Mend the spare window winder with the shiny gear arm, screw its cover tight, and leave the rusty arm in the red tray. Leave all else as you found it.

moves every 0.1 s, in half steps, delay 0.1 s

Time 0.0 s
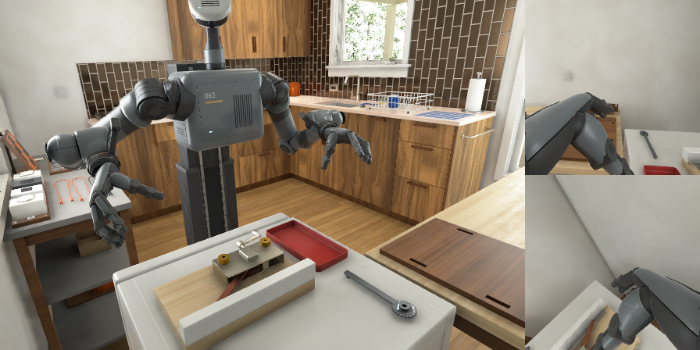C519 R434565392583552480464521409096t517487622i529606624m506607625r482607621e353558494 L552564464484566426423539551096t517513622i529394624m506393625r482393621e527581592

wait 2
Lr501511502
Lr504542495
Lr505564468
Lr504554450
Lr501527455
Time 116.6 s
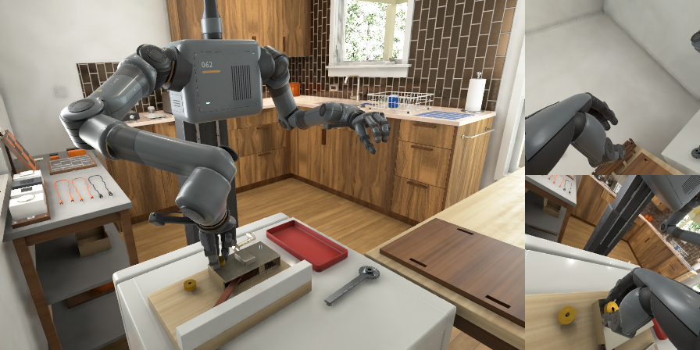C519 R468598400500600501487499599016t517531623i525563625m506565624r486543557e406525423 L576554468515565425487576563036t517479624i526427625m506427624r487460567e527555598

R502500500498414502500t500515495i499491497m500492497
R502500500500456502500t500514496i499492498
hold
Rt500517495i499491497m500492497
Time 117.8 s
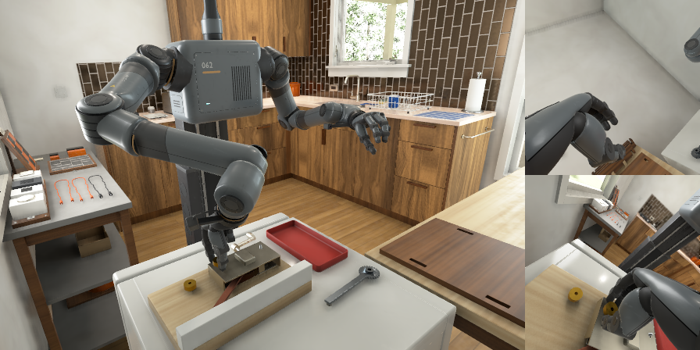C519 R468598400500600500465500594024t517526623i525567625m506567624r486543557e410522421 L576554468515565425487576563036t517479624i526427625m506427624r487460567e527555598

R496498499502612498500t500494500i501509500m500505501r500498506
R496498499502614498500i501507500m500504500r500498507
R498498500502612498500i500502500r500499505
R498498500501612496500i500499500m500501500r500500504
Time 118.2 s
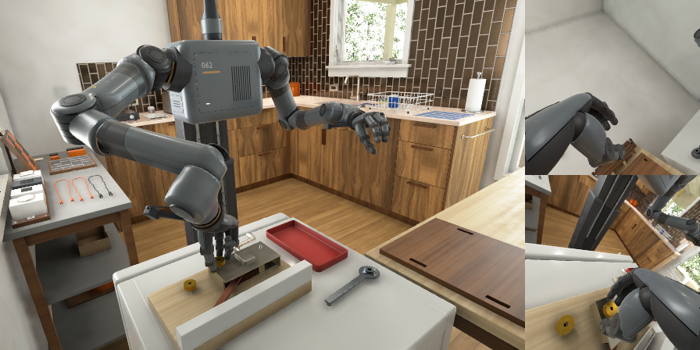C519 R468598400499600500546500589036t517521623i526575625m506573624r487540564e393521425 L575553468515565425487576563036t517479624i526427625m506427624r487460567e527555598

R498498502501612496500i500498500r500500503e409466532
R498498502501606496500
R498498502500594498500
R500500502500588498500
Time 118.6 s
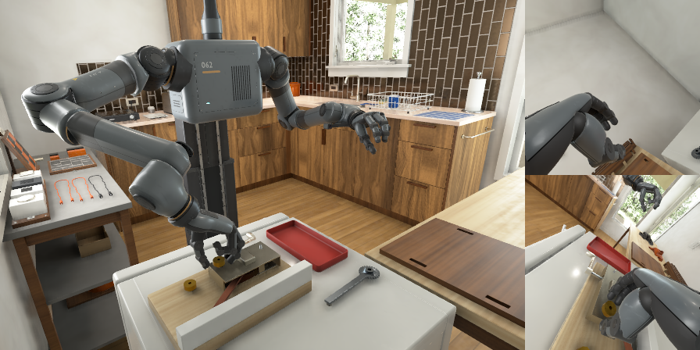C519 R468598400499600500595501530036t517521623i526573625m506573624r487540567e377514432 L575553468515564425487576563036t517479624i526427625m506427624r487460567e527555598

R501500504501580496500e460482526
R505500507501572496500e462520537
R504500509501570496500e464566554
R501500506500578498500e474594564
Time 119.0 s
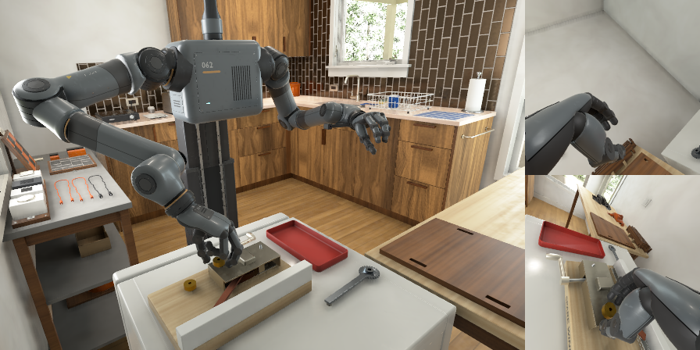C519 R468598400499600501598501481036t517520623i526573625m506573624r487540567e371513436 L576554468515565425487576563036t517479624i526427625m506427624r487460567e527555598

R500502502500588500500
R500500498498596500500
R501500496498606500500
R501502496500612500500
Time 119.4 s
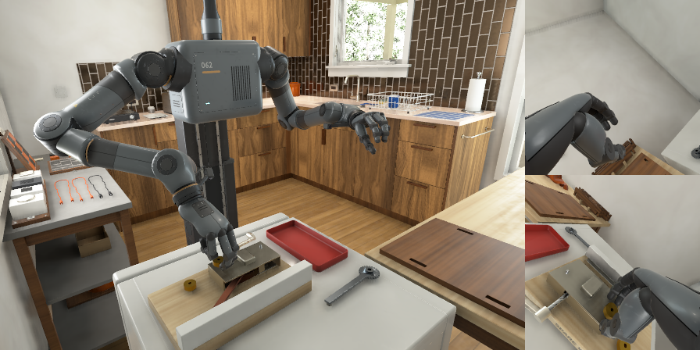C519 R468598400500600501565501424036t517520623i526573625m506573624r487540567e368534450 L575553468515565425487576563036t517479624i526427625m506427624r487460567e527555598

R500504498500614500500e584598536
R500506498500612502500
R501506496500614502500
R500504500500592502500
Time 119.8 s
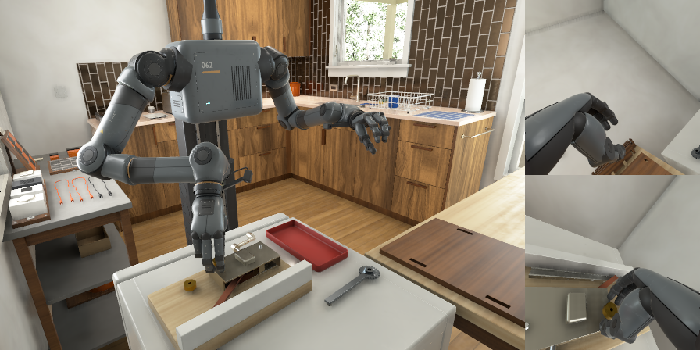C519 R468599400501600501476501403036t517520623i526573625m506573624r487540567e391559460 L575553468515565425487576563036t517479624i526427625m506427624r487460567e527555597

R502502502500548502500
hold
hold
hold
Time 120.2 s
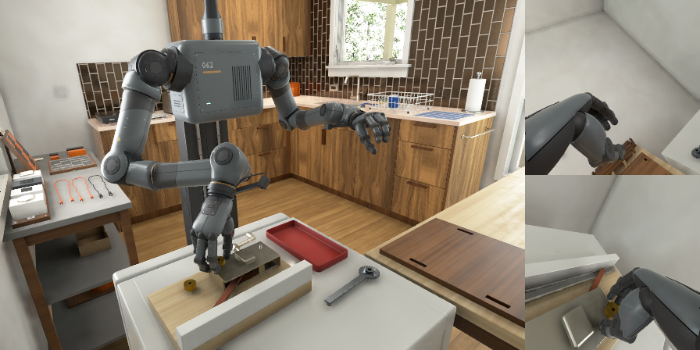C519 R469599400500600501456501410036t517520623i526573625m506573624r487540567e398562461 L576553468515565425487576563036t517479624i526427625m506427624r487460567e527555598

hold
R500500500500496502500t500502500i500498500m500498500
R500500500500494500500t500507500i499493500m500493500
R500500502500492500500t500502500i500497500m500498500e489494494
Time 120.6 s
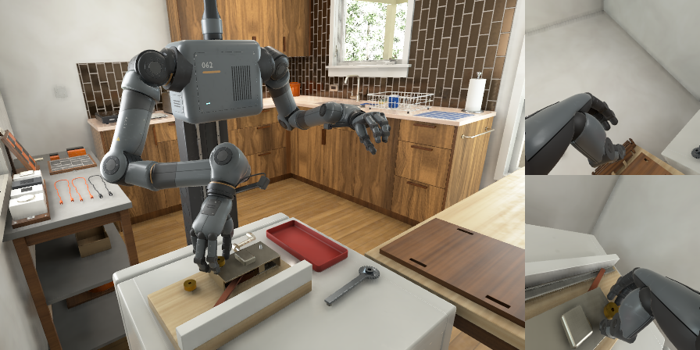C519 R469599400500600501458500409032t517522623i526571625m506571624r487540567e398562461 L576554468515565425487576563036t517479624i526427625m506427624r487460567e527555598

R500500502500492500500t501513497i500494498m500494498r500500499
R500498500500492500500t499500500i500498500m500498500r500500501
R500500500500492500500t499502501i500497501m500496501r500500501
R500500498500492500500t499495501i500499501m500497501r500500501
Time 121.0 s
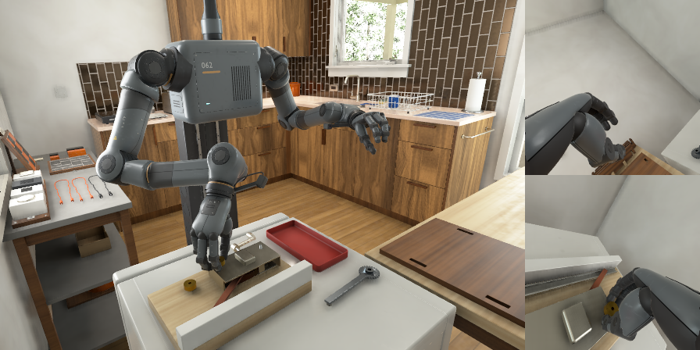C519 R469599400500600501464500407023t517526623i525566624m506566624r487540567e395561460 L576554468515565425487576563036t517479624i526427625m506427624r487460567e527555598

R500500500500486500500i500496500m500496500
R498498502500452500500t502522494i499489497m500490496r500500498
R498498502500414500500t505540484i498481493m500483492r500500497e409448487
R499498504498394500500t508551471i498475488m500476486r500500497
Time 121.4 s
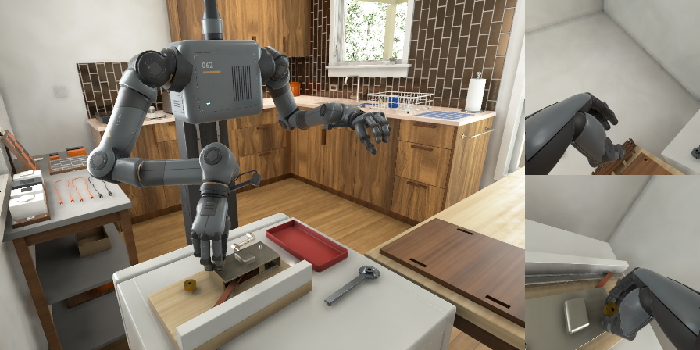C519 R469599400499600501498501400017t517529623i525562624m506563624r487540566e385556458 L576554468515565425487576563036t517479624i526427625m506427624r487460567e527555598

R500496502498392500500t507547473i498476489m500477487r500500497
R500496502498394500500t506543477i498476490m500477488r500500497e425402460
R500496502498394500500t505538481i498479491m500480490r500500497
R500496502500398500500t503533485i499483493m500483492r500500497
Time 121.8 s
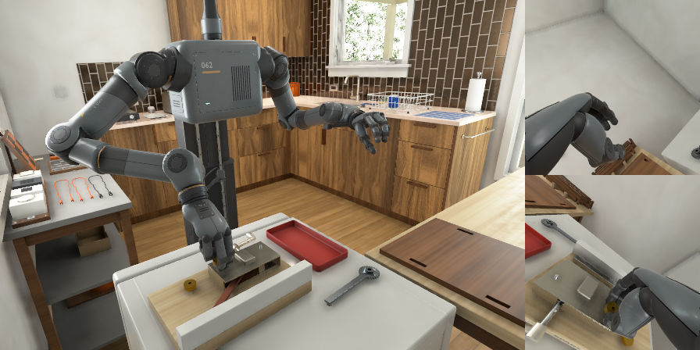C519 R468599400499600500570501429016t517531623i525562624m506564624r487540562e369536450 L575554468515565425487576563036t517479624i526427625m506427624r487460567e527555598

R500496500500406500500t502526490i499486495m500486494r500500497
R498496498500416500500t502519494i499490497m500489496
R497496495498424500500t502512497i500494499m500493498r500501497e522434452
R497498493498428500500t501508498i500496499m500495498
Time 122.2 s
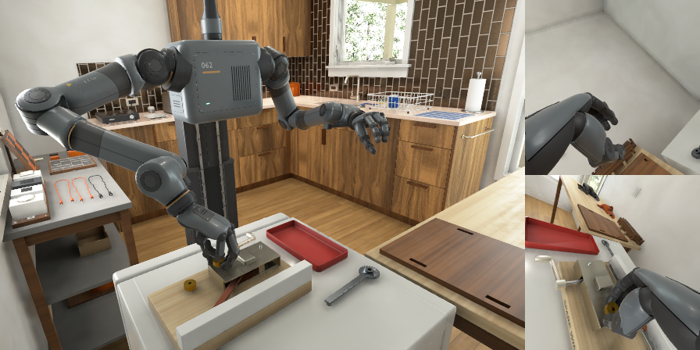C519 R468599400499600500599501486017t517530623i525563625m506564625r487541559e370516438 L576553468515565425487576563036t517479624i526427625m506427624r487460567e527555598

R497500493500422502500t501506498i500497499m500496498r500501498
R499498496500414502500t500507498i500494498m500494497r500501499
R499498496500404502500t500513496i499491497m500491496
R501498496500398502500t501522493i499486496m500486495r500501500
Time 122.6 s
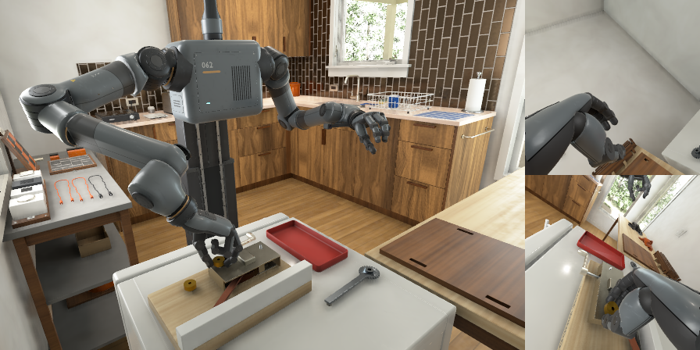C519 R468599400500600500588500548018t517529623i525564624m506564624r487542557e380519431 L576553468515565425487576563036t517479624i526427625m506427624r487460567e527555598

R501496496500394502500t503534486i498481493m500481492
R501494496500394502500t504536483i498480492m500480490
R501492496499392504500t504534485i498481492m500481490e590508470
R500488498497390504500t504529488i499483494m500484493e585498473
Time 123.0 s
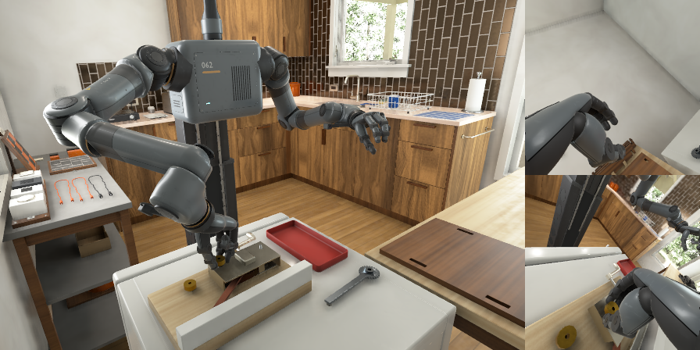C519 R468598400501600501528499596016t516531623i525562624m506564625r486543557e397523424 L575553468515565425487576563036t517479624i526427625m506427624r487460567e527555597

R502480500497390504500t504526490i499487495m500486493r500500499e576492477
R502472502497394504500t503522492i499489496m500488495e561488482
R502472502497412504500t503517494i499492497m500490496e544480485
R500484500499454504500t502514496i499493498m500492497e524484491
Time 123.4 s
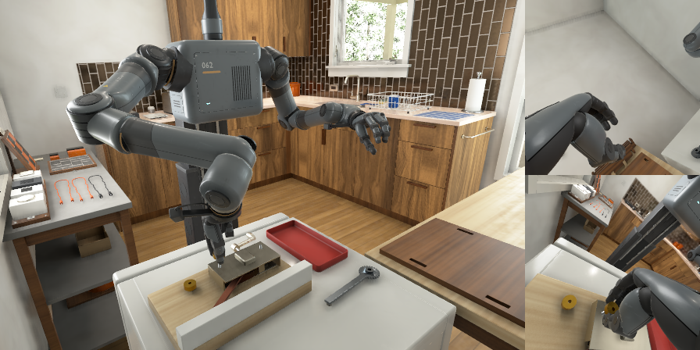C519 R468593400501600501455500589017t516530623i525562624m506564625r486543556e409520420 L576554468515565425487576563036t517479624i526427625m506427624r487460567e527555597

Rt502513496
Rt502517495i499491497m500490496
R498500500t502521493i499489496m500488495
R498500500500506500500t503526491i499487496m500486494 L495502497502502500500t500505500i500495500m500496500
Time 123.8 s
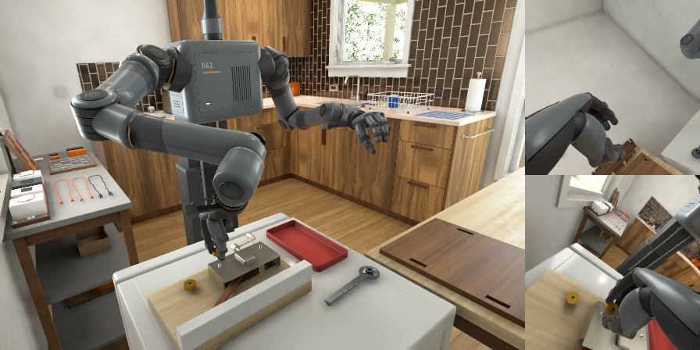C519 R468592400500600501450499587017t517529623i525563624m506564625r486543556e411520420 L576554468515565425487576563036t517479624i526427625m506427624r487460567e527555598

R495498497500516500500t503528489i499486495m500485493 L486504491504506499500t500506500i501494500m500494500
R489500492500534500500 L470508479509512496500
R482500486500558500500t504527490 L448516465514518493500
R475500481500578500500t504526490 L431520451520524492500
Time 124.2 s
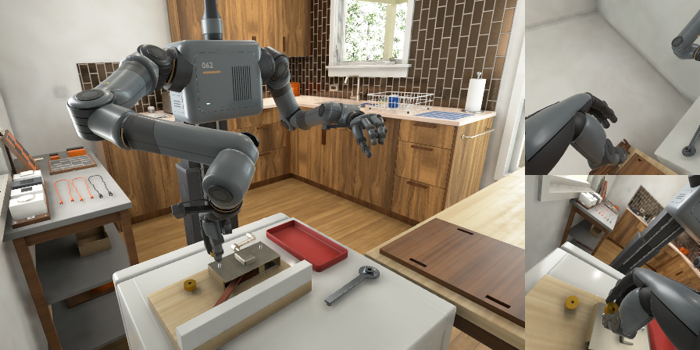C519 R466592398500600500473500596016t516530623i525562624m506564624r486543556e406520421 L569556464511569428495572569047t517485624i526421625m506421624r487460567e530555595

R468500475500596498500t504525491i499488496m500486494 L415526439524530491500
R467502473502604498500t503523492i499489496m500487494e420484520 L408528434526534491500
R467500473502606498500t503521493m500488495e415476525 L406528433528534492500
R469498473500606498500t502520494i499490497e411472533 L408528434529534490500e549512414
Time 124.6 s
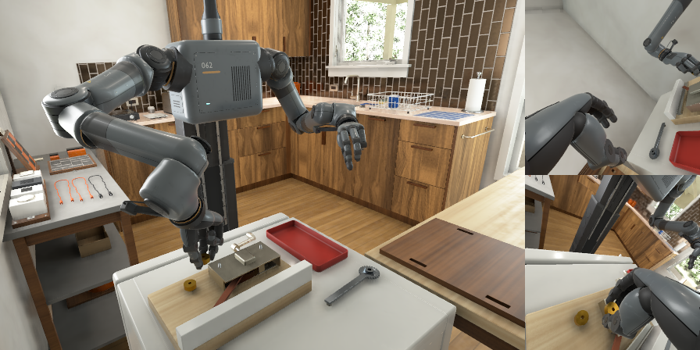C519 R460593394499600501537500593017t517530623i525562624m506564624r486543556e395518423 L552561452502580440514560579048t517485624i526421625m506421624r487460567e537557587

R468500475500606498500m500489496e412468539 L408528434527534489500
R466500475501606496500t502520494i499491497e418456540 L406528433526534491500
R466500475501608496500t502519494m500490496e429444538 L404528433528534492500
R470500475501600496500t502518495i499492498 L411526438526532491500
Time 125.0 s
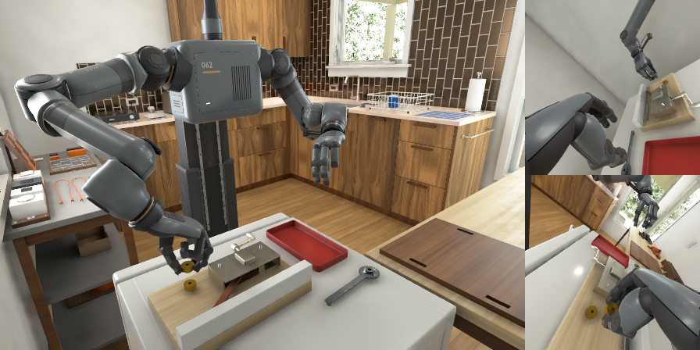C519 R453593388499600501593501538017t517529623i525562624m506564625r486543556e377511431 L531568438496591458539540583048t517485624i526421625m506421624r487460567e547559566

R475500481500582498500t502517495 L427522448520528492500
R481500486498570498500 L438520456518524493500
R482502488498564498500t502516495i499492497m500491496 L440518457517522495500
R486510491500558498500t502515496i499493498 L434520454518522493500
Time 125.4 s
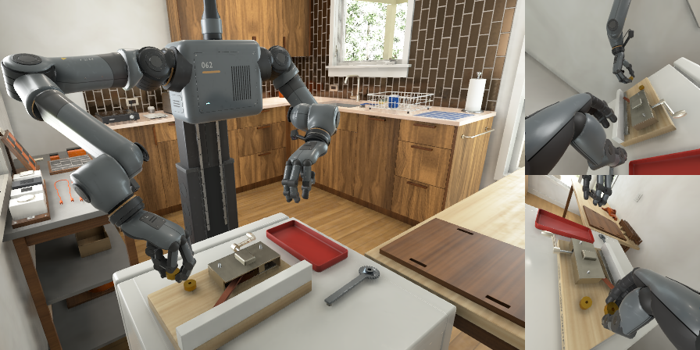C519 R447594383499600500596501472017t517529623i525562625m506564625r486543556e367498438 L514574427495597476559522578048t517485624i526421625m506421624r487460567e551556539

R487516493502554498500t502514496m500492497e481520521 L429522450520524494500e495490446
R489528494500546498500t502516495i499492497m500491496e478552526 L425524448520526494500e474474399
R489542494500536498500t501517495e484568525 L417528440522528492500e461466386
R493548494500522498500e494564517 L416532442520524492500e459456391
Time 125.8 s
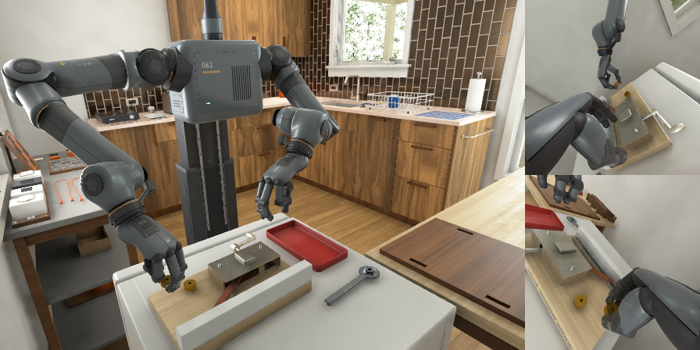C519 R445598381499600501582501443017t517529623i525562624m506563624r486543556e364503441 L500579418497599490572510569048t517485624i526421625m506421624r487460567e548552524

R496546497500510500500t502520494i499491497m500490496e502550511 L427538448516518493500e467452411
R500534500t503523492i499489497m500488495e503534505 L445536458509510496500e466464436
R502520500498500500500t503524491i499489496e501518504 L461534469502504500500
R502508502 L474526480
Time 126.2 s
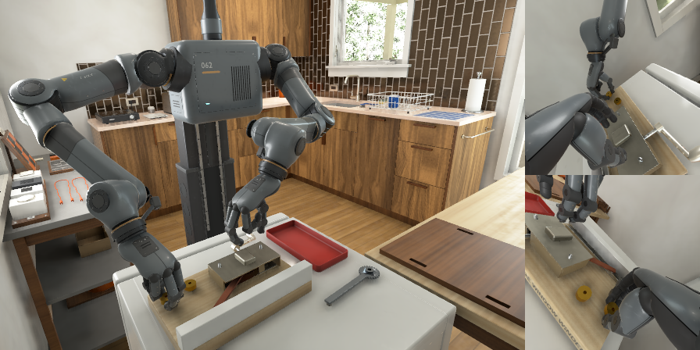C519 R444607381500600501578501438017t517529623i525562624m506563624r486543556e364514443 L485587407501600501580499560048t517485624i526421625m506421624r487460567e540543503

Rt502523492i499489496 L482520488
L491510494498500500500
L496504497
hold
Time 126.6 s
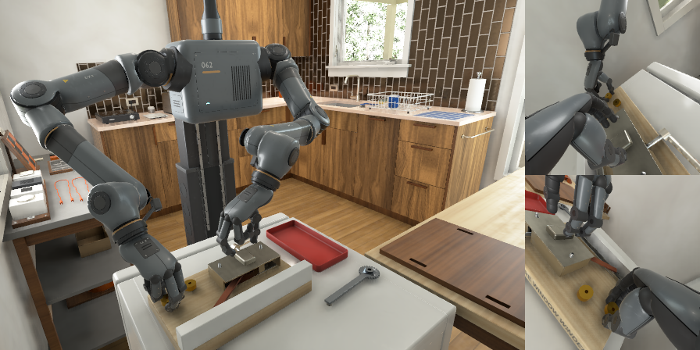C519 R444608381500600500578500438017t516530623i525562624m506564624r486543556e364515444 L482591405500600500580500560048t517485624i526421625m506421624r487460567e535543500

hold
Rt503521493i499490497
hold
Rm500489495
R498498500t502520494
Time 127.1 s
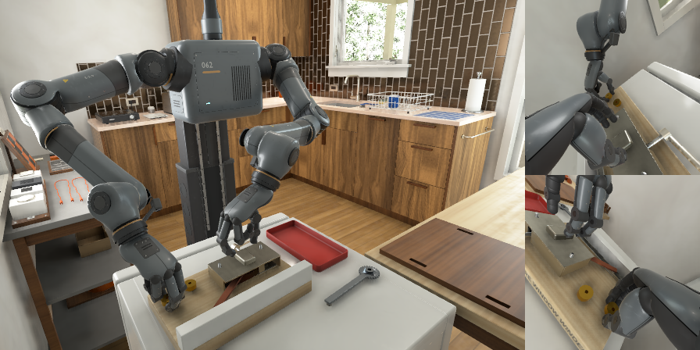C519 R444608381500600500578500438017t517529623i525562624m506563624r486543556e364515444 L482591405500600500580500560048t517485624i526421625m506421624r487460567e535543500

Ri499490497
hold
Rt502519494i499491497m500490496
Ri499492497
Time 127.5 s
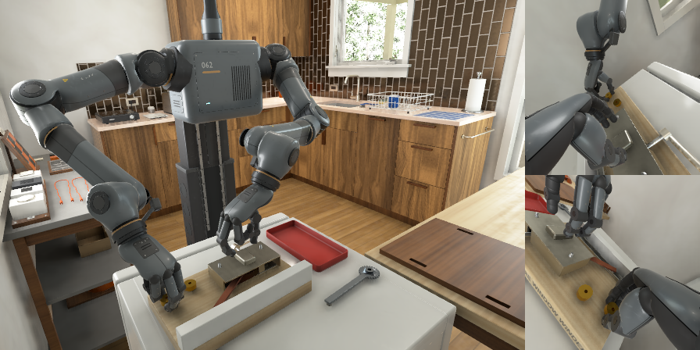C519 R444607381500600500578500438017t517529623i525562624m506563624r486543556e364515444 L482591405500600500580500560048t517485624i526421625m506421624r487460567e535543500

Rt501514496i500494498m500493497 L500502500
R500500500500498500500t500505499i500498499m500497499 L502508498
Rt500499500i500501500m500501500 L505514497
R500498500500496500500t500499500i500501500m500501500 L505522497
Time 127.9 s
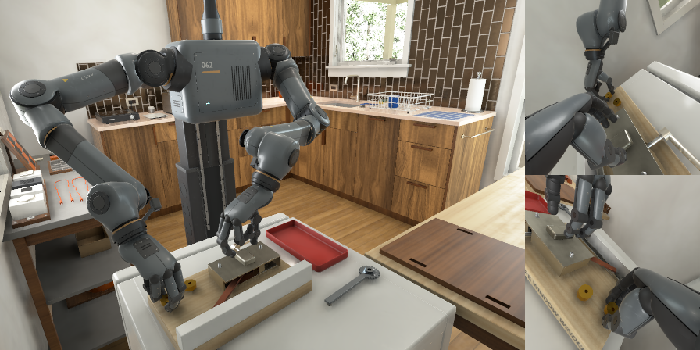C519 R444608381500600501579500438018t517529623i525563624m506564624r486543556e364514443 L482592405500600500580500560048t517485624i526421625m506421624r487460567e535543500

R500494500500496500500t500498500i500502500m500502500 L503528496500502500500
R500484500500494500500t500498500i500502500m500502500 L500524498
R500472500500490500500t500495500i501506500m500505500r500499502 L500516500
R500454500500486500500t500494500i501508500m500507500r500499505 L500510502
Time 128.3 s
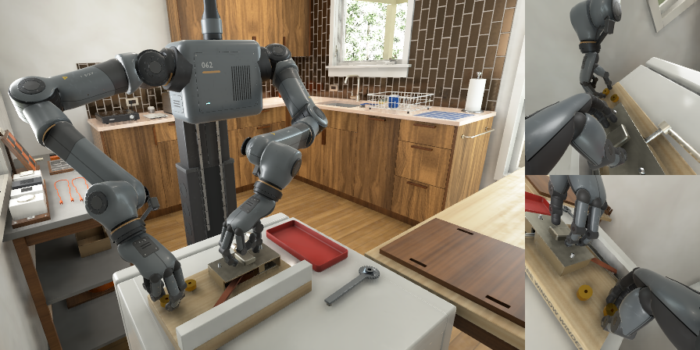C519 R444605381500600501581500442023t517526624i525565624m506566625r486543556e364510442 L483597404500600500581500559048t517485624i526421625m506421624r487460567e533543500

R500444502500484500500r500497506
R502450502500484502500r500498506
R500464500500488502500r500499505
R500480498500494500500r500500504
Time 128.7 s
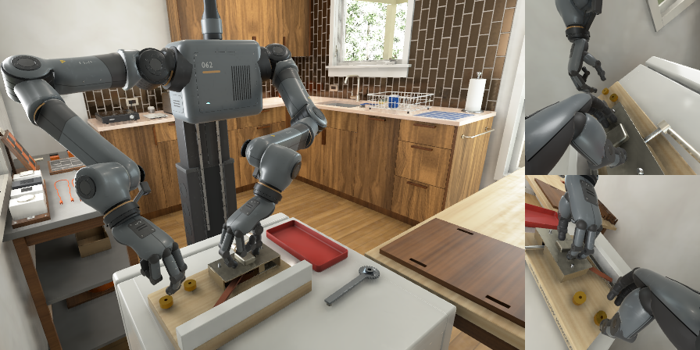C519 R444595381500600500587500451035t517521624i526572624m506573625r487540563e364498440 L483598404500600500581500559048t516485624i526421625m506421624r487460567e533543500

hold
Rr500500502
hold
Lt501501499
Li500499499
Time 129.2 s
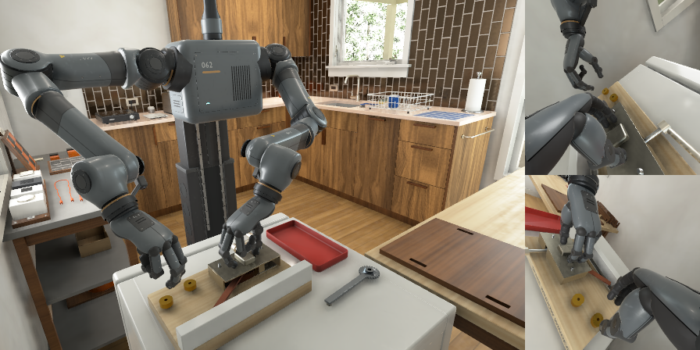C519 R444593381500600500588500453036t517520624i526573624m506573625r487540567e365498440 L483598404500600500581500559048t516485624i526421625m506421624r487460567e533543500

Lt500494500i500505500m500505500
Lt500495500
hold
L502502500t500496500i500505500m500505500
